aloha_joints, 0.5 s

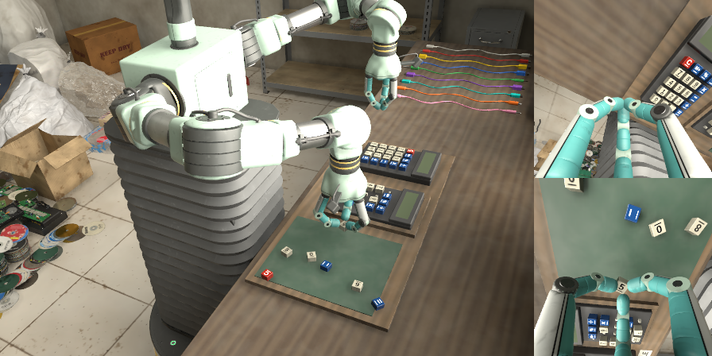R joints 107 31 -111 103 -105 89 65, 489 -138 59, 0 0 -100, -92 38 0, 17, tips 0 -17 132, 14 8 133, -14 9 133. L joints 107 61 -97 115 -117 115 -12, 425 315 122, 0 0 -100, 88 -48 -1, 0, tips 0 9 147, 7 -2 147, -6 -3 147. Torso joints 316. Base. Camera 769 -892 744, -43 70 -57, 88 47 -8
[1.873, 1.062, -1.695, 2.016, -2.048, 2.008, -0.212, 0.00, 0.000, 0.009, 0.147, 0.007, -0.002, 0.147, -0.006, -0.003, 0.147, 1.860, 0.535, -1.938, 1.803, -1.836, 1.557, 1.133, 0.12, 0.000, -0.017, 0.132, 0.014, 0.008, 0.133, -0.014, 0.009, 0.133, 0.316, 0.000, 0.000, 0.000]

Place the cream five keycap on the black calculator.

[1.873, 1.062, -1.695, 2.017, -2.048, 2.008, -0.212, 0.00, 0.000, 0.005, 0.145, 0.002, 0.001, 0.144, -0.001, 0.000, 0.144, 1.869, 0.334, -1.939, 1.720, -1.766, 1.503, 0.224, 0.01, 0.000, -0.013, 0.130, 0.009, 0.006, 0.130, -0.010, 0.005, 0.130, 0.316, 0.000, 0.000, 0.000]
